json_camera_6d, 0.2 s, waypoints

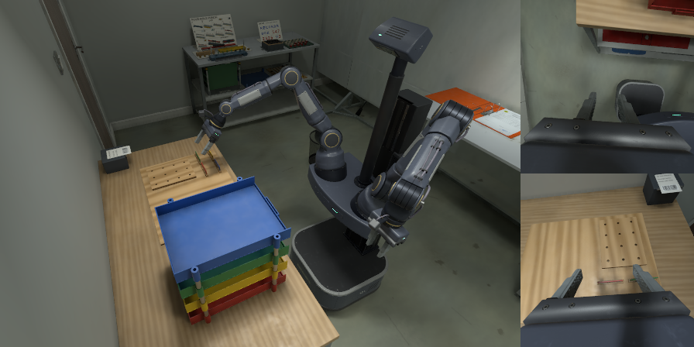R -282 -128 1396, -58 76 28, -44 -58 69, 93. L 368 236 938, -13 79 60, -44 -59 68, 40. Base. Camera 977, 0 -76 -65
{"right": {"position": [-0.282, -0.128, 1.396], "rotation": [-0.686, -0.277, -0.673, -0.437, -0.583, 0.685], "gripper": 0.093}, "left": {"position": [0.368, 0.236, 0.938], "rotation": [-0.890, 0.170, -0.424, -0.437, -0.586, 0.683], "gripper": 0.040}, "base": [0.000, 0.000, 0.000]}

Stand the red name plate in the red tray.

{"right": {"position": [-0.282, -0.113, 1.408], "rotation": [-0.686, -0.277, -0.673, -0.437, -0.583, 0.685], "gripper": 0.093}, "left": {"position": [0.368, 0.252, 0.951], "rotation": [-0.889, 0.169, -0.425, -0.437, -0.585, 0.683], "gripper": 0.040}, "base": [0.000, 0.000, 0.000]}
